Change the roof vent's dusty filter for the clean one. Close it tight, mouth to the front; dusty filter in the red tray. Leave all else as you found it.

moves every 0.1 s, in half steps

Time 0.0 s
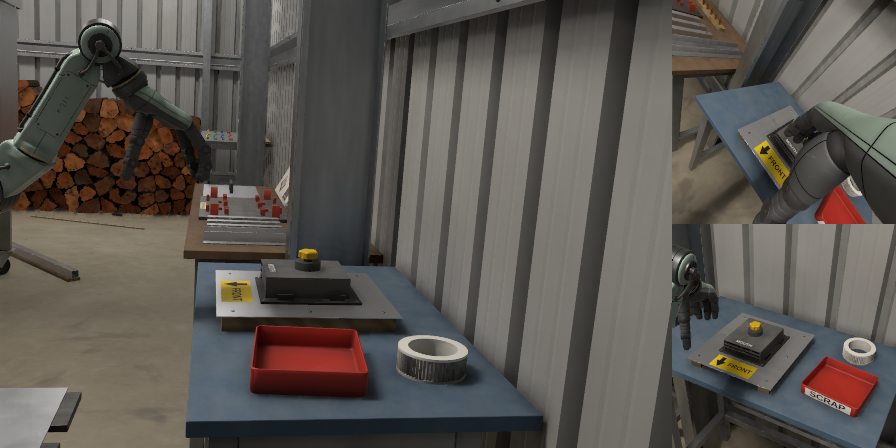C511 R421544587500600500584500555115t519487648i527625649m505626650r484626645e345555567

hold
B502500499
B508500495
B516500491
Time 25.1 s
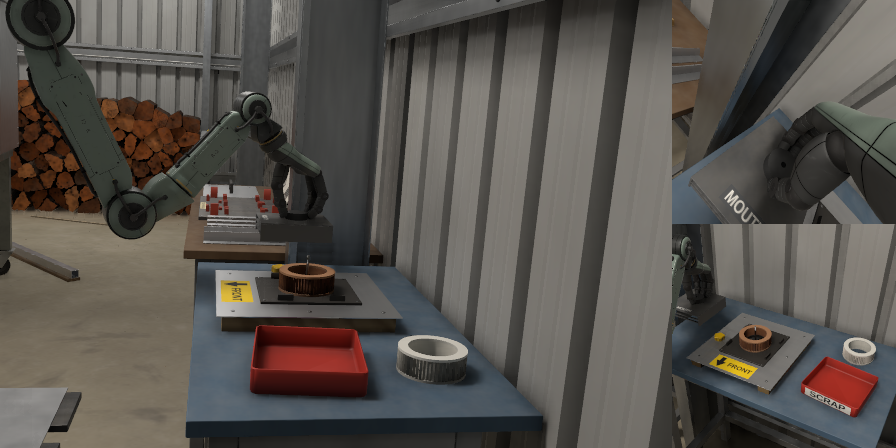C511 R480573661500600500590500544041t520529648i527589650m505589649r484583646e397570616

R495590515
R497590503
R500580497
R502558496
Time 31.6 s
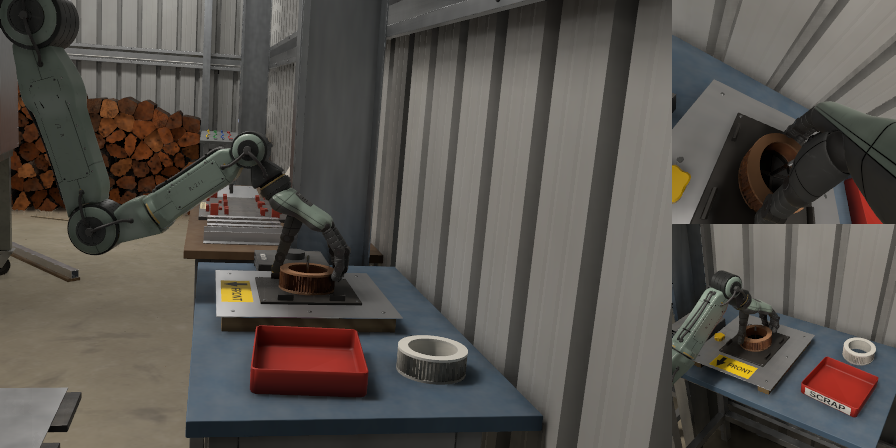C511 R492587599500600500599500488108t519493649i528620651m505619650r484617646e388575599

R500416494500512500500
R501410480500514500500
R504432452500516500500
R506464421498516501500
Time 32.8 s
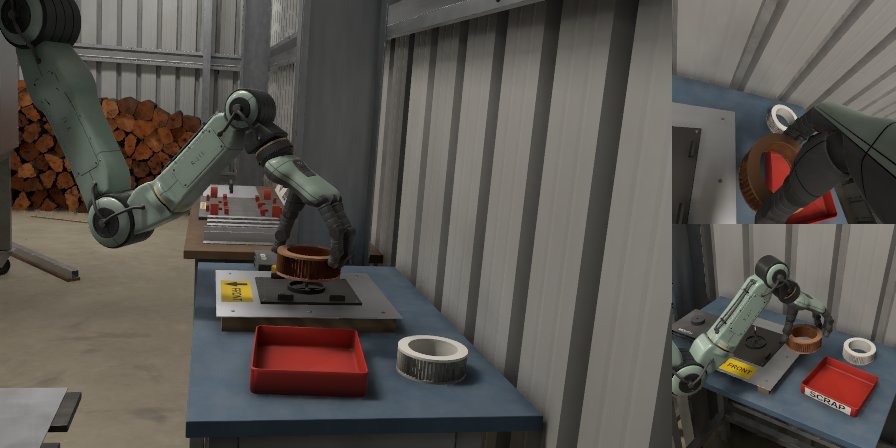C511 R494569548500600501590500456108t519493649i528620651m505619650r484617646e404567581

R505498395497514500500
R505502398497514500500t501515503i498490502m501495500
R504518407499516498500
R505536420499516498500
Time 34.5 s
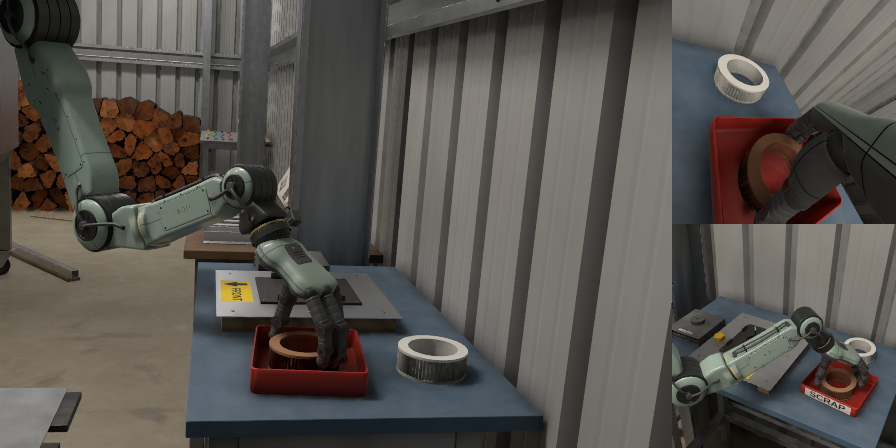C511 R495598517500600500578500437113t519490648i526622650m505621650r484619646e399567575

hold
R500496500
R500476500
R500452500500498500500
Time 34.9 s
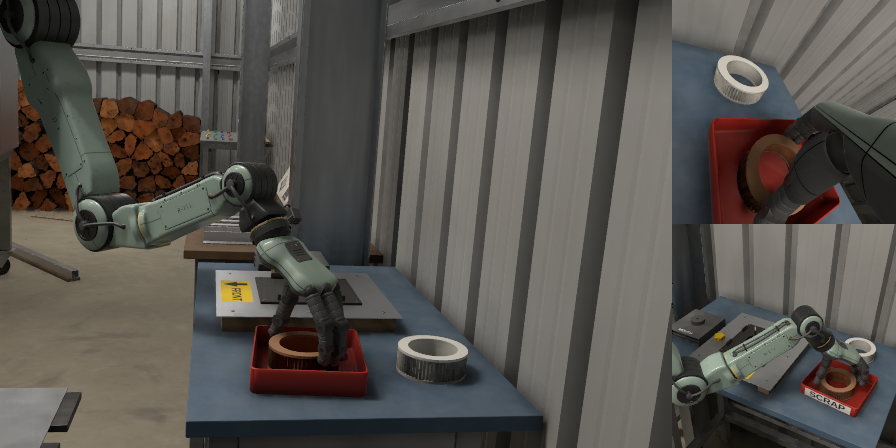C511 R495596517500600500578500437114t519488648i527621650m505623650r484622646e399567574

R500430500500492500500i500503499m500502500r500503500
R503416500500486500500t500499500r500504500
R521420503501482502500i500504499m500502500
R541436507501480502500t500498500r500502499
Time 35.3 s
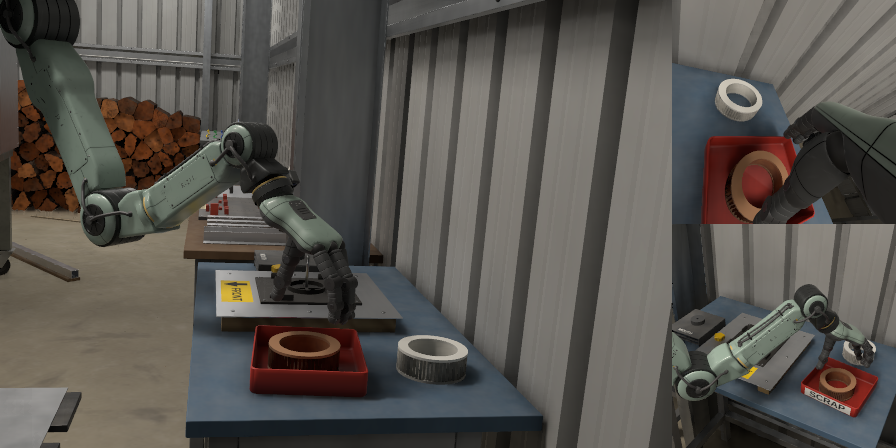C511 R499577518500600500585500447115t519488648i527623650m505625650r484625646e408561569

R566462512500480500500
R587484515500480500500
R595496516500482500500
R595500516502482499500
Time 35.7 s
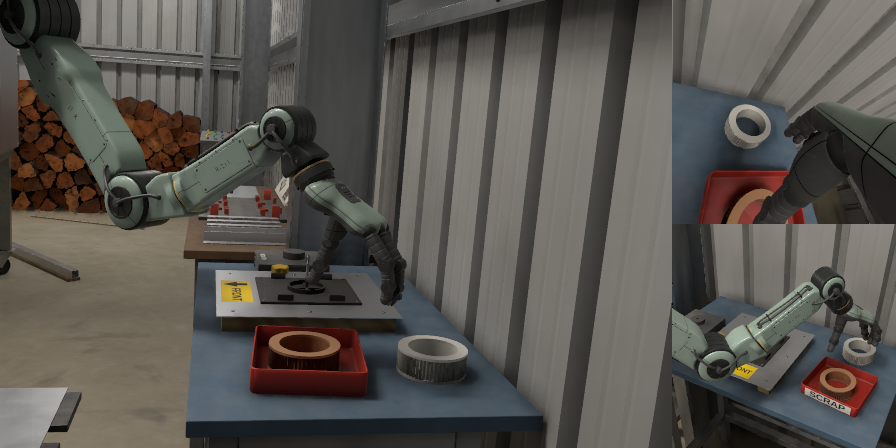C511 R515574520499600500591501458115t519487647i527625649m505625650r484626645e418553566

R595500516500482497500
R594500517499482498500
R585506516499484498500
R574514513500484497500
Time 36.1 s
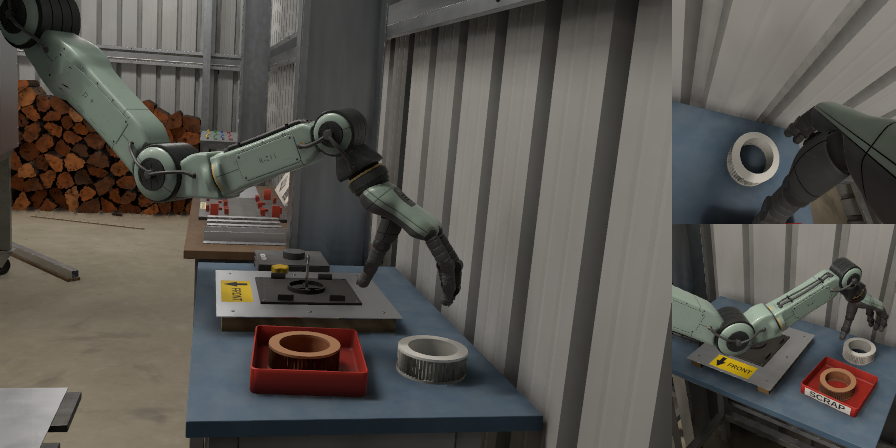C511 R535574523498600500596502471115t519487647i527625649m505625650r484626645e431539563

R562528510500486497500
R546546508499488496500
R531558505499490496500
R514558501500494497500
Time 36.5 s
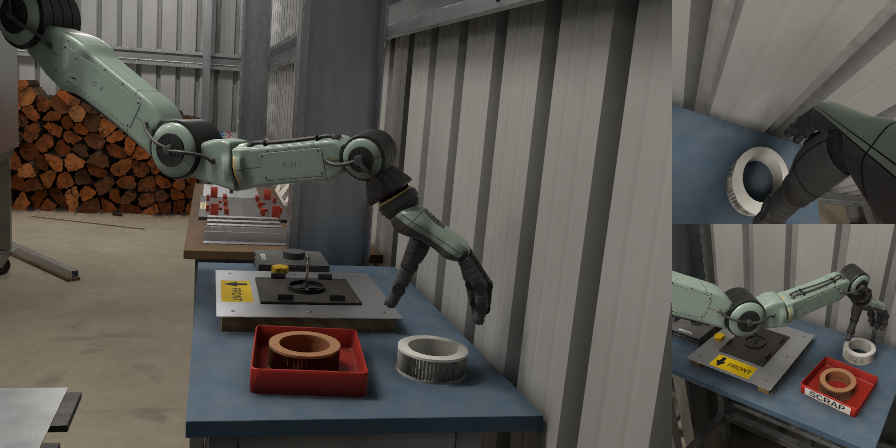C511 R546583525499600500598501481115t519487647i527625649m505625650r484626645e438529562

R503542500
R499522498499500498500
hold
hold
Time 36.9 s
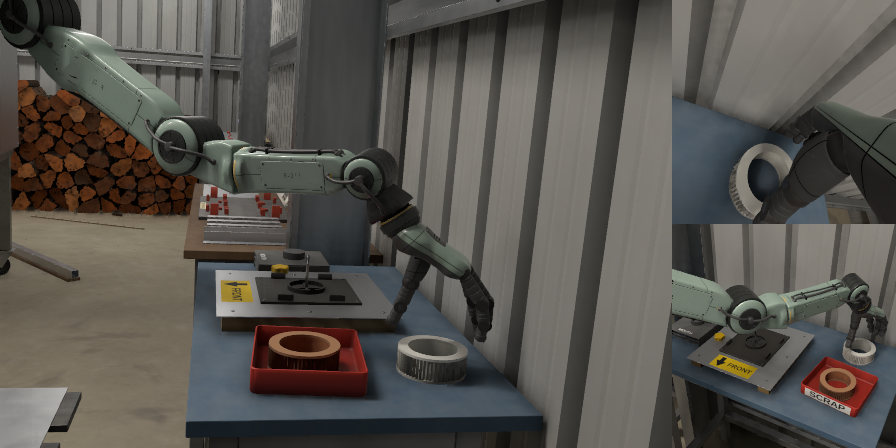C511 R547589525500600500598500482115t519487647i527625649m505625650r484626645e438528562

hold
R500522500
R498544501
R500546500
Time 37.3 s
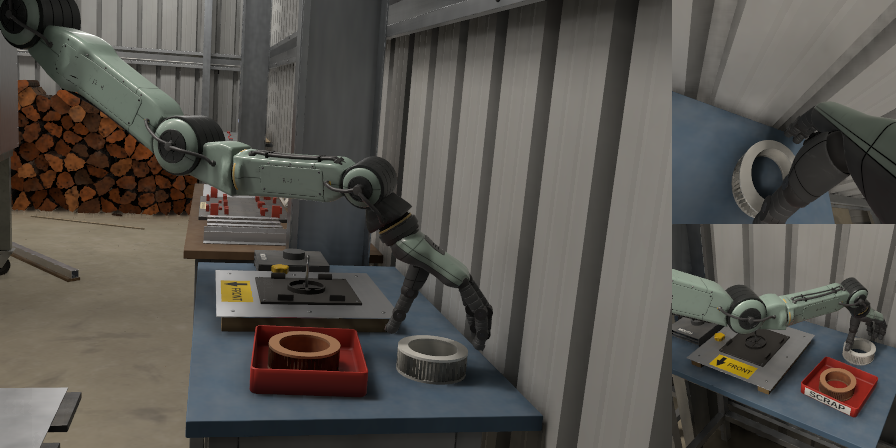C511 R546594525500600500598500482115t519487647i527625649m505625650r484626645e438528562

R500536500
R500522500
R500512500
hold
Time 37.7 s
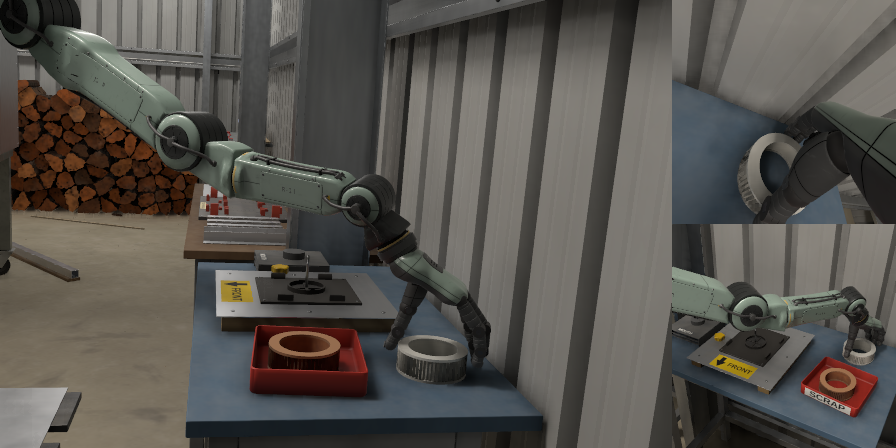C511 R547600525500600500598500482115t519487647i527625649m505625650r484626645e439526561

hold
Rt500503501i500496501m500499500r500497500
Rt500507502i500493501m500495500r500494500
Rt500510501i500490501m500492500r500491500
Rt500504501i500501500m500490500r500494500
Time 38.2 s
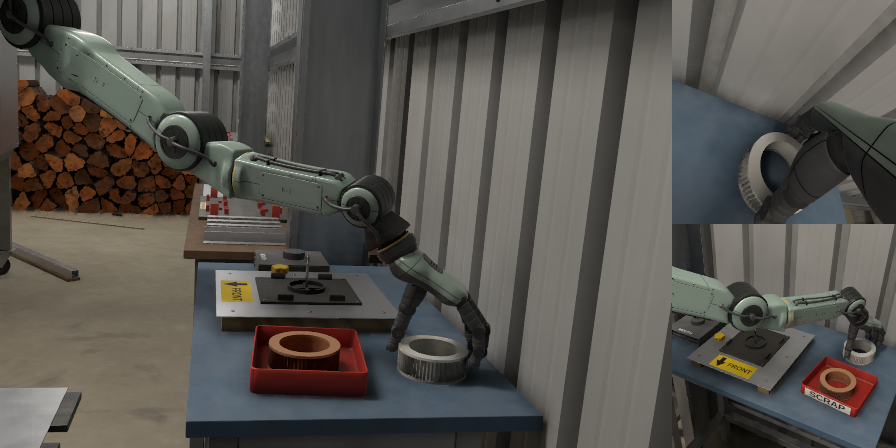C511 R547600525500600500598500482109t519492649i527619650m505621650r484620645e439526561

Ri500498501m500501500r500496500
Rt500509502i500493501m500501500
Rt500517504i500488502m500499500
Rt500518503m500496500
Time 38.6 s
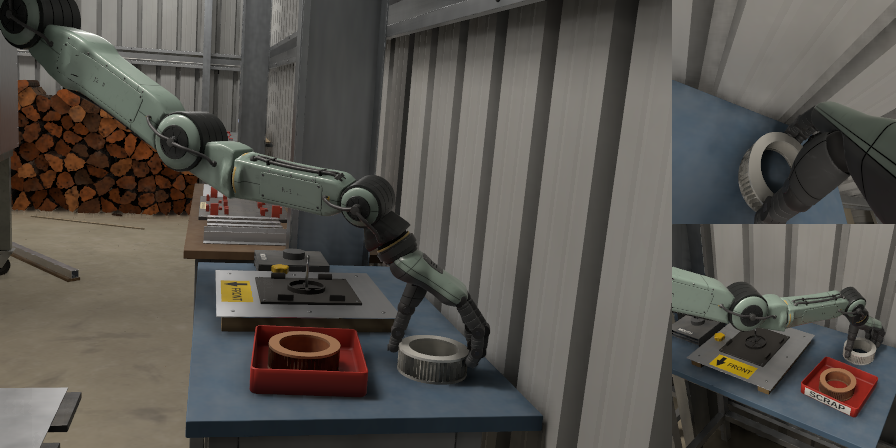C511 R547600525500600500598500482107t519493649i527619650m505620650r484616645e439526561

Rt501518503i500487502m500495500r500498500
hold
Ri499486502
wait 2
R500472500
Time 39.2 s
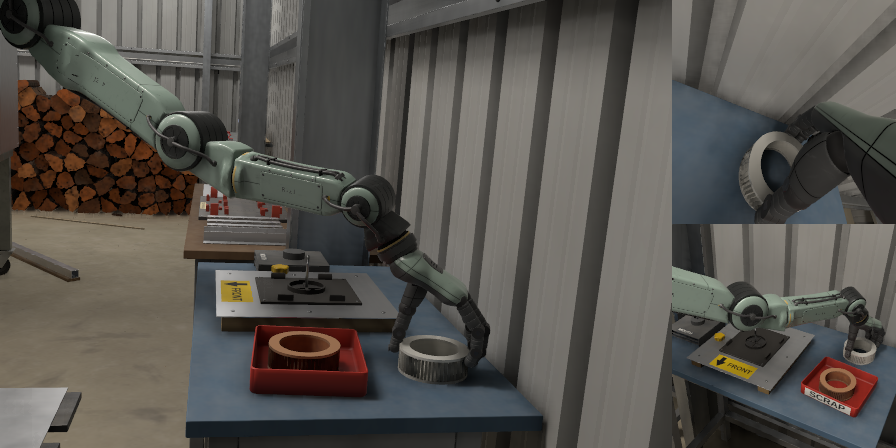C511 R547600525500600500598500482106t520494649i527619650m505619650r484615645e439526561

R500442500500498500500
R500416500
R497406503500498500500
R489410515
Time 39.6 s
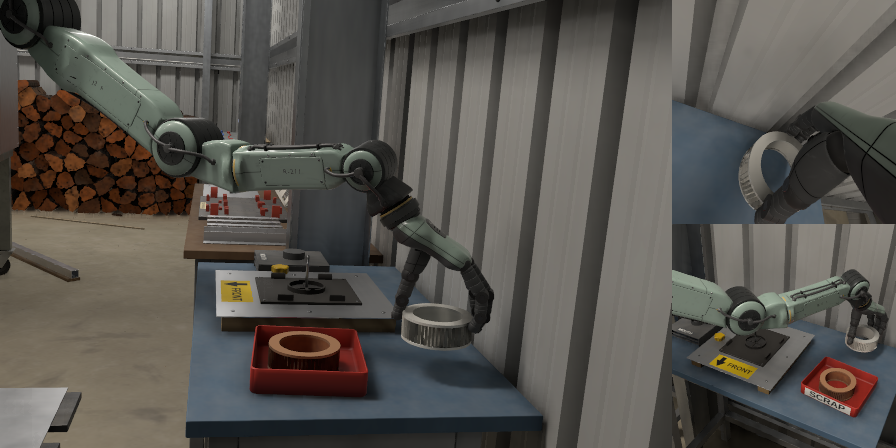C511 R546583525500600500599500484106t520494649i527619650m505619650r484614645e438529562

R479422528
R470444542501498502500
R460466555
R453482565501498502500
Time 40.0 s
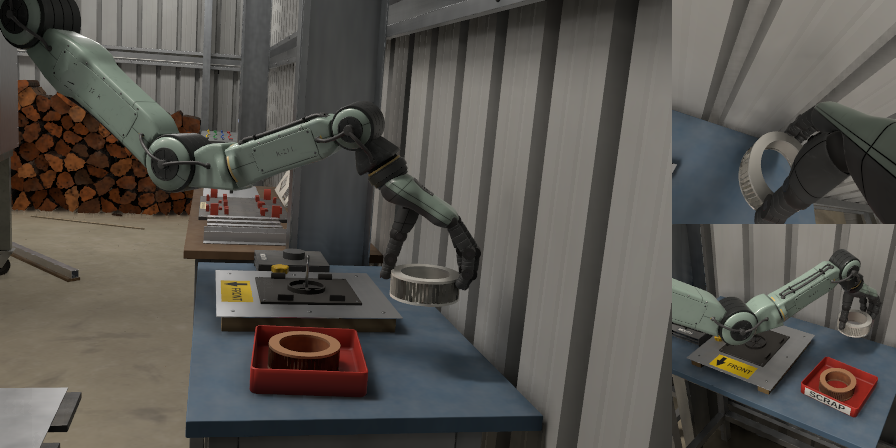C511 R540570534501600500599499484106t520494649i527619650m505619650r484614645e433538566

R445492571
R440498578501498502500
R440502581
R440502583500498503500
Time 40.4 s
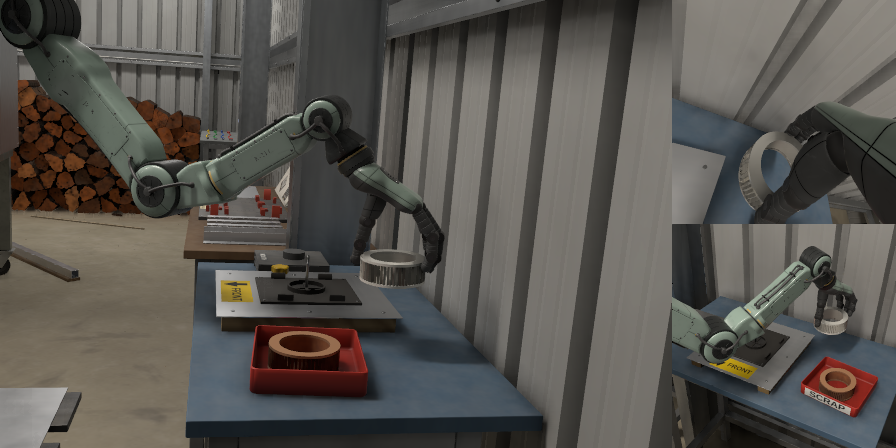C511 R528569551501600500599499485106t520494649i527619650m505619650r484614645e424551576

R439502582500498503500
R440500581t500516503m501495501
R440500581501496502500
R440502581
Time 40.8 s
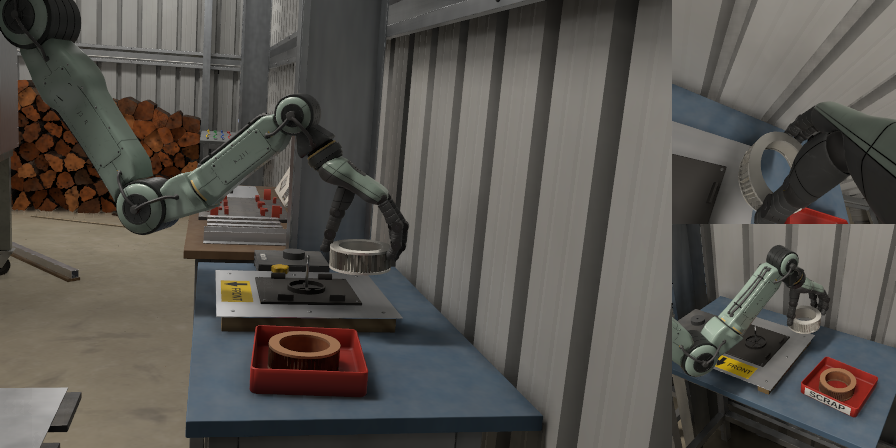C511 R514569569501600499599499487107t519493649i527619650m505619650r484614645e414561585

R440502581
R440500581
R440500581501498504500
R443504578
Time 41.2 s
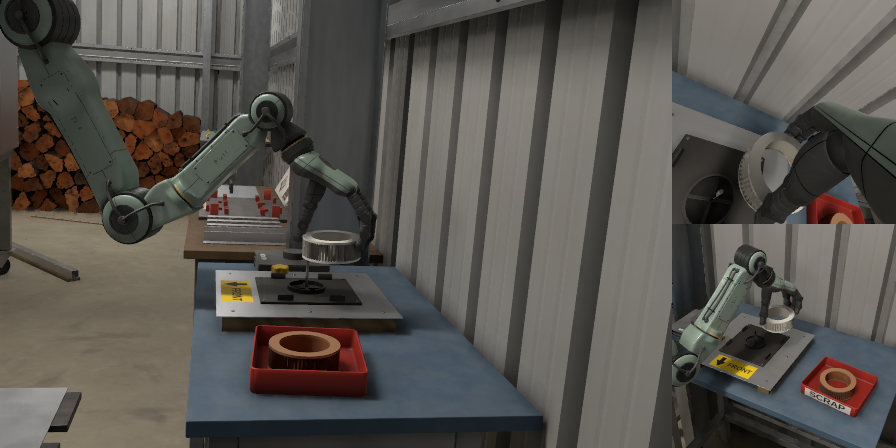C511 R501569587501600499599499488107t519493649i527619650m505619650r484614645e405567593

R451510569501498502500
R459524554
R475548532501498502500
R489564515
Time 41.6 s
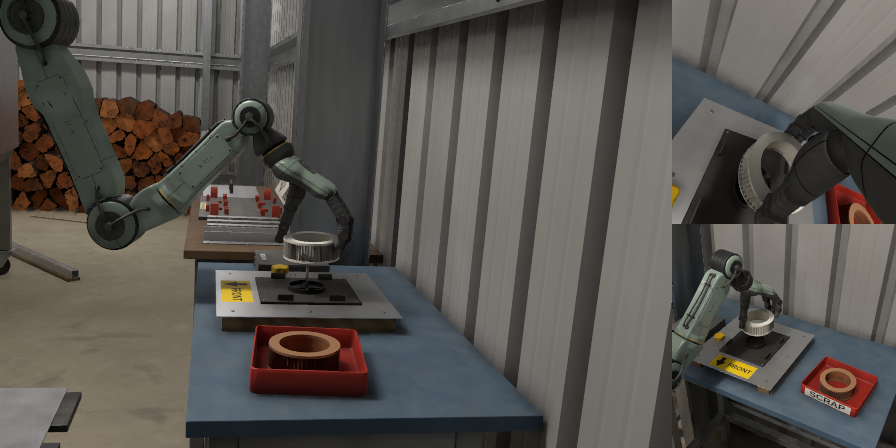C511 R492575598500600500599500489107t519493649i527619650m505619650r484614645e395572598

R497562505
R500548503
R498524501
hold
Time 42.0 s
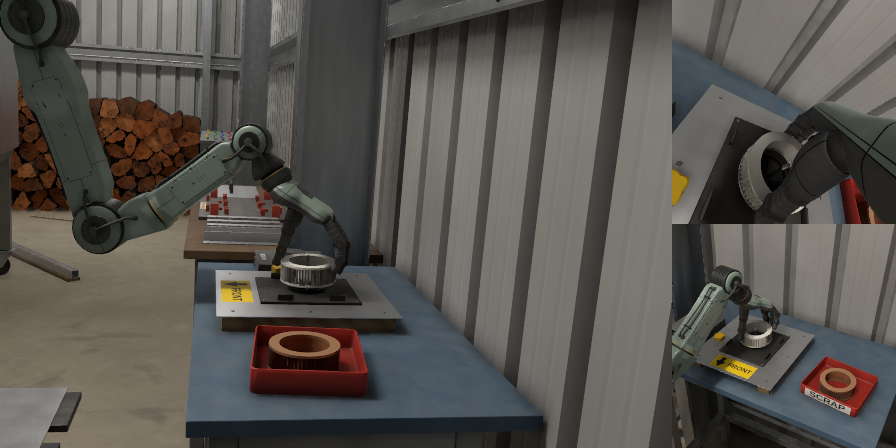C511 R492585599500600500599500489107t519493649i527619650m505619650r484614645e389574598

hold
hold
hold
R500510500497500500500
R500522500494500500500
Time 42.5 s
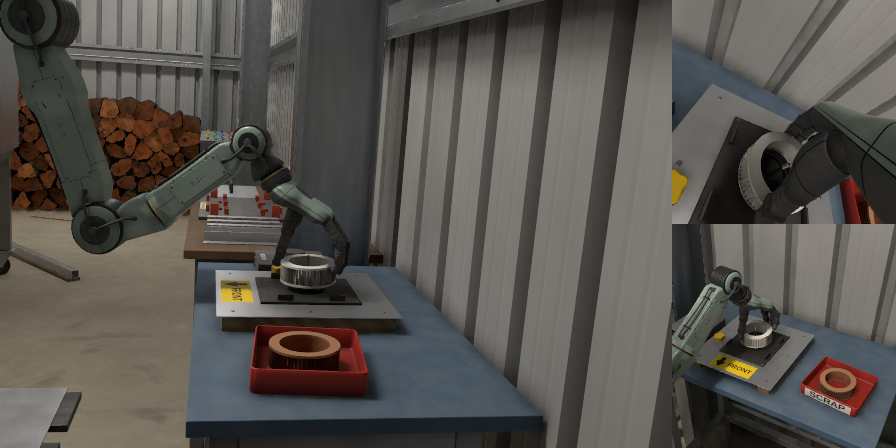C511 R492586599500600499599500489107t519493649i527619650m505619650r484614645e388574599

R498524501496498501500
R499522498t500512502i499490502m500497500
R499522498t500504501i500497501m500499500
Rt501500500i500501500m500501500
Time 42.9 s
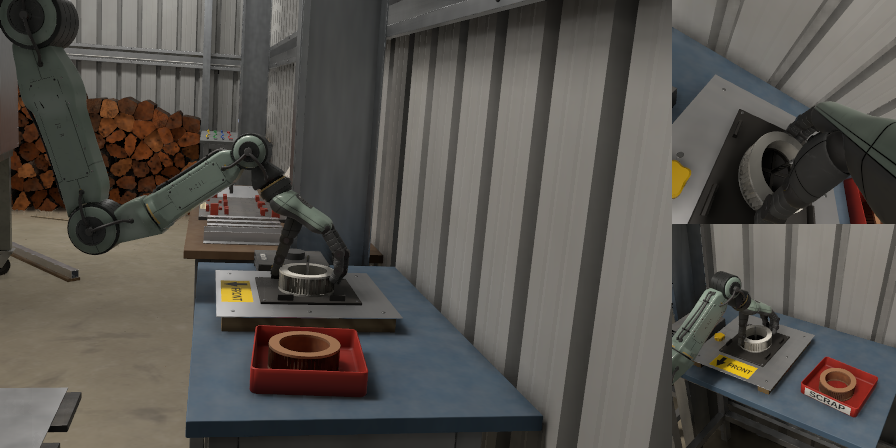C511 R492591599499600497599501490108t519492649i527619650m505619650r484614645e387575599

Rt500499500r500501500
Ri500501500m500501500r500502500
Rm500501500
Rt500498499i500501500m500503500r500504500
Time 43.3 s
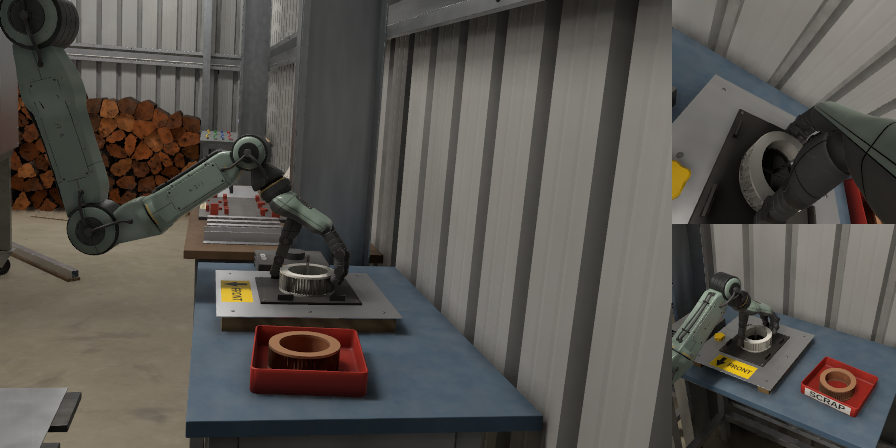C511 R492591599499600497599500490112t519491649i527622650m505621650r484616645e386575599

Ri500501500m500504500
Ri500502500m500503500
Rt500499500
hold
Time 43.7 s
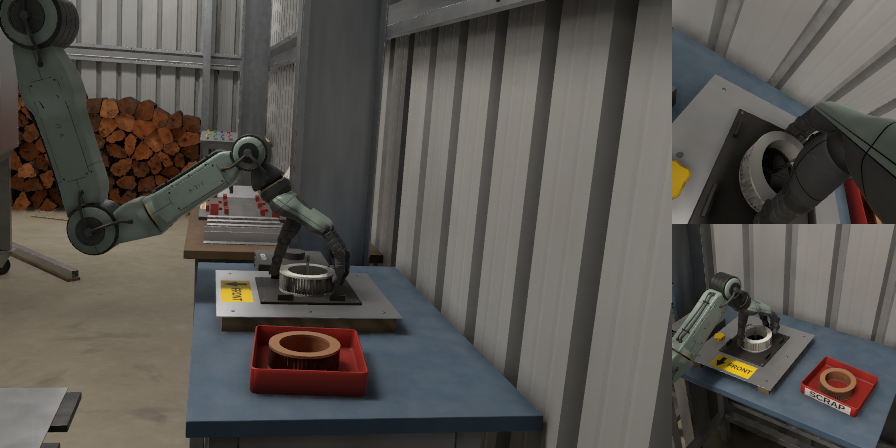C511 R492591599499600497599500490115t519489648i528625649m505624650r484619645e386575599

hold
R500476500502502499500t500501500
R500452500504500499500t500504501r500497500
R500438500t500507501m500496500r500494500
